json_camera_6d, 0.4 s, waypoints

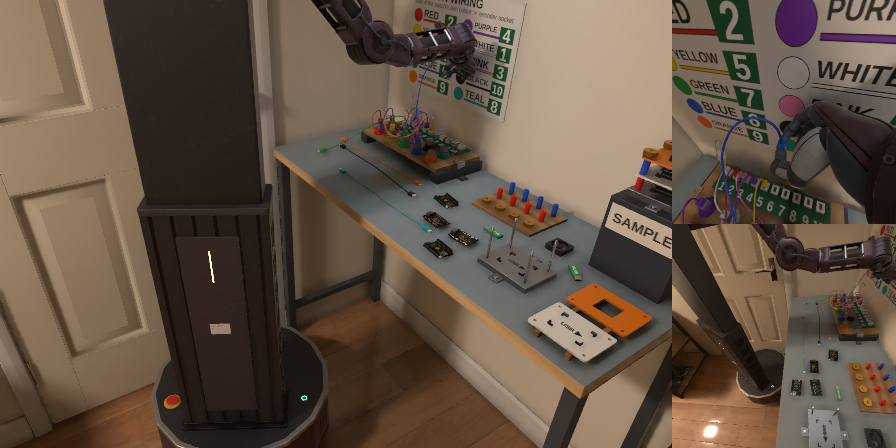R 320 -421 1441, -35 36 87, 85 -26 45, 3, tips 15 28 90, 16 48 92, 5 38 53, -8 36 47, -18 35 43. Base. Camera 1446, 1 -85 -53
{"arm": {"position": [0.320, -0.421, 1.441], "rotation": [-0.391, -0.894, 0.216, 0.853, -0.264, 0.450], "gripper": 0.003, "thumb": [0.015, 0.028, 0.090], "index": [0.016, 0.048, 0.092], "middle": [0.005, 0.038, 0.053], "ring": [-0.008, 0.036, 0.047], "little": [-0.018, 0.035, 0.043]}, "base": [0.000, 0.000, 0.000]}

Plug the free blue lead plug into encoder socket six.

{"arm": {"position": [0.320, -0.422, 1.444], "rotation": [-0.392, -0.894, 0.216, 0.855, -0.267, 0.444], "gripper": 0.000, "thumb": [0.017, 0.035, 0.087], "index": [0.017, 0.040, 0.088], "middle": [0.005, 0.037, 0.054], "ring": [-0.008, 0.036, 0.047], "little": [-0.018, 0.035, 0.042]}, "base": [0.000, 0.000, 0.000]}
